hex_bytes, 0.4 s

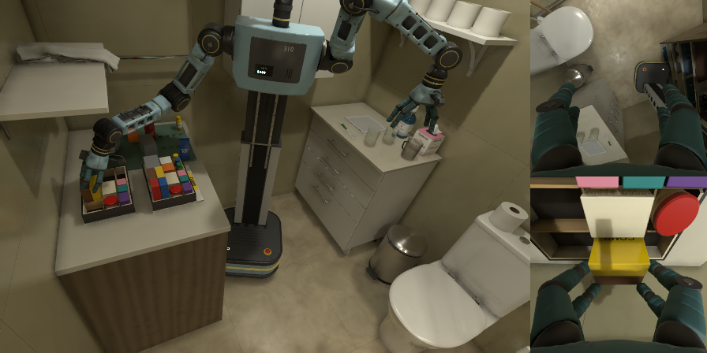R -554 749 774, -42 88 -22, 46 0 -89, 68, tips 18 -41 131, 19 43 131, -19 34 131, -19 -35 131. L 548 402 837, 0 100 0, -100 0 0, 112, tips 19 66 131, 19 -66 131, -19 -66 131, -19 66 131. Base. Camera 863, 8 64 77, 99 -13 0

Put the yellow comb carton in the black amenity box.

8018007FA8008008004CD8007847FF8008B17FF8008488008007B5800800800800800800800000800800800800800800800800800800800800800800800
